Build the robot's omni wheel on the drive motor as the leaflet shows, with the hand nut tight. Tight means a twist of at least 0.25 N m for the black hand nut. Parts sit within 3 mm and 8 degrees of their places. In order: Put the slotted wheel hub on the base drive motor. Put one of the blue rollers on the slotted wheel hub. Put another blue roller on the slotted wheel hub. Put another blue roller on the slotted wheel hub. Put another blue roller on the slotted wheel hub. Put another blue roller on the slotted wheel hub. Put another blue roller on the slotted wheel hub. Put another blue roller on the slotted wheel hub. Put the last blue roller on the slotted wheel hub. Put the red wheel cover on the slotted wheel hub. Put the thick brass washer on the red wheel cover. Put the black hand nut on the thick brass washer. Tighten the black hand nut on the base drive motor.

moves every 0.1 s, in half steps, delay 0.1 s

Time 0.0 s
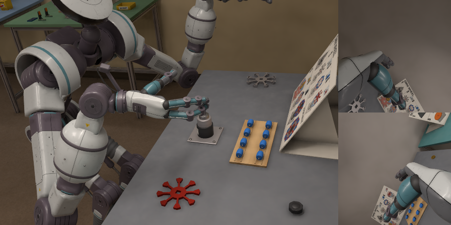C530 R496624489584496554552529420119t521486652i530630654m506630655e379720480 L576619666533508406407483466119t521513652i530370654m506370654e492718712

hold
Li499500500m500502500
Li497500500m500524498
Li494500500m500554482
Li493500499m502566454
Lm503548449
Lm502521463
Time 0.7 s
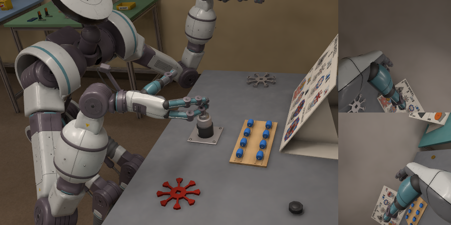C530 R496624489584496554552530420119t521486652i530630654m506630655e379720480 L576619666533508406407483466085t521514652i522374654m508443606e492718712

hold
Lm500502492
Li499501500m500500494
R509486501495500504500 L501508491504504498500t500497501i499504500
R525466502485498509500 L502520478513510494500t500493501i500507500
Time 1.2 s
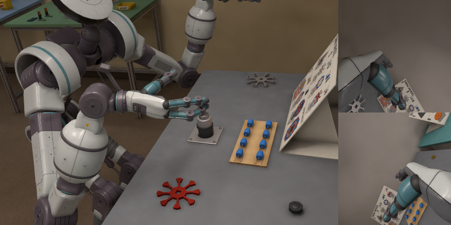C530 R497622489584499554552528419119t521486652i530630654m506630655e380719479 L576620664531510406407485468079t521512652i521381656m508445593e492718712

R540450500477496514500 L504534472520516491500t500490501i500507499
R548446495472496518500 L505542473524520489500t500489501i500507499
R538466484468496520500 L505544477526522488500t500490500i500507499
R520502472467496522500 L504542479527522487500t500490500i500508500
R500530467468496520500 L501540479527522487500t500489500i500510500
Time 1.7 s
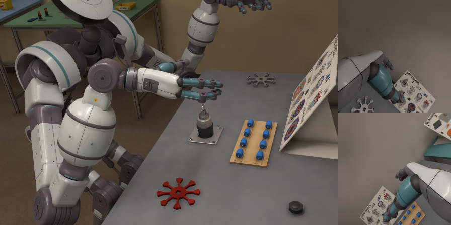C530 R506616487581524554551516416119t521486652i530630654m506630655e388697464 L576631658517528405402499482058t522497653i522391655m508445593e489718716

R485542467468496520500 L502538482526522488500t500489500i500505500
R478542472468498520500 L502536485526522488500t500489500i500505500
R476540475468498520500 L504536486526522488500t500501500i500501500
R474538477468496520500 L504538486526522488500t500494500i501511500m500500498
R474536477467496522500 L502536485526522488500t500501500i500501500m501500500e506484513
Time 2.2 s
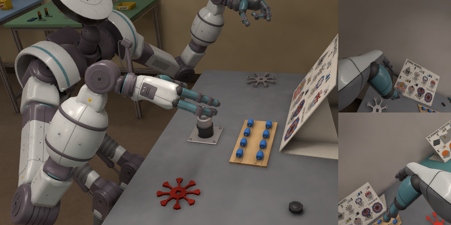C530 R499629478571556544553499415119t521486652i530630654m506630655e375689458 L576643654501551414401513507041t522486654i522403655m508445592e488715721

R473536478467496522500 L501534484526522488500t500496500i500501500m500500501
R471534479470496521500 L502534485526522488500
R471532479470494521500 L504536486526520488500
R468530480468496520500 L504534486527520487500
R466530479468496520500 L501534487527522487500
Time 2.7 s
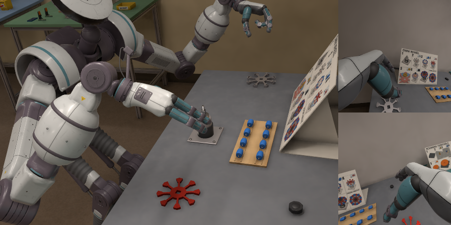C530 R492638472558577528557487419119t521486652i530630654m506630655e364680454 L577652651493569428406519528040t522484654i522401655m508445593e490709726

R466530479468496520500 L500534486526522488500
R464528478467496522500 L501536487526522488500
R462528478469496523500 L502536485526522488500
R459526479470496521500 L501536484526522488500
R456526477468496520500 L500538486526520488500
